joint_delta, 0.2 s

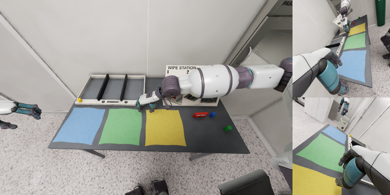R joints 99 61 -103 129 62 -39 12, 512 -107 85, 1 1 -100, 44 90 1, 42, tips 21 27 153, 33 90 155, 9 89 154. L joints 57 91 -45 104 123 -62 -68, 542 506 194, 1 -1 -100, -35 94 -1, 74, tips 21 -10 153, 30 -105 154, 6 -105 155. Torso joints 486. Base. Head -15 52. Camera 186 -19 643, 60 -16 -78, -26 -97 0

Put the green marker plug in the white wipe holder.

R505573482524540514430501t500500500i500501499m500500500 L500499500500498499501501t500501500i500500500m500499500 B500500500
